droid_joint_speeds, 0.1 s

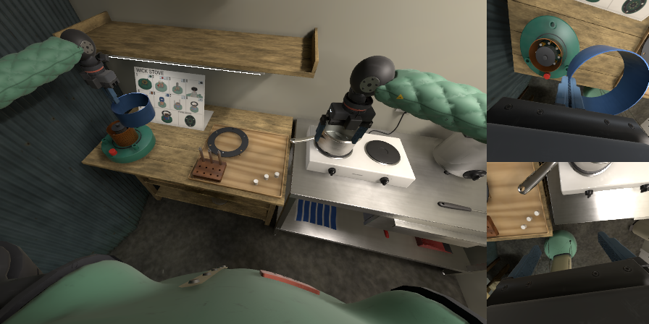R joints 71 61 -71 130 -95 98 -113, 586 -258 1125, 0 0 -100, 0 -100 0, 110. L joints 67 71 -65 93 83 -93 12, 757 610 1100, 0 0 -100, -14 -99 0, 3. Torso joints 806. Base. Camera 137 9 1557, 60 5 -80, 9 -100 0

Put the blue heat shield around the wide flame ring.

[0.00, 0.00, 0.00, 0.00, 0.01, 0.00, 0.00, 0.00, 0.20, 0.07, -0.18, -0.42, 0.06, 0.04, -0.46, 1.00, -0.003, 0.000, 0.000, 0.00]
